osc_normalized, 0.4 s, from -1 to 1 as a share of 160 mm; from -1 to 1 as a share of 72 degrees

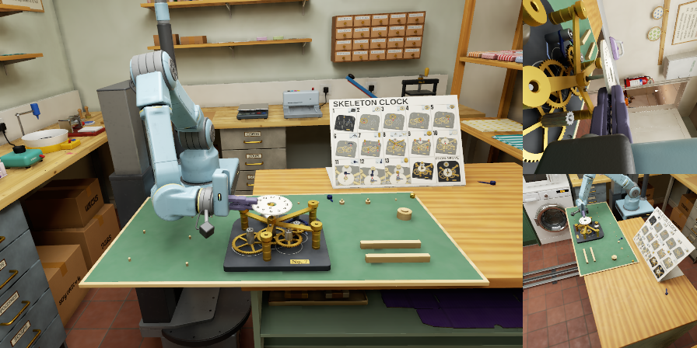R 297 -513 122, 100 -7 -5, 5 -1 100, 2. Base. Camera 364 -1211 482, -6 92 -38, 100 4 -5

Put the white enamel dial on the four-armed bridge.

[-0.010, -0.005, -0.028, 0.000, 0.001, 0.021, 0.99, 0.000, 0.000, 0.000]
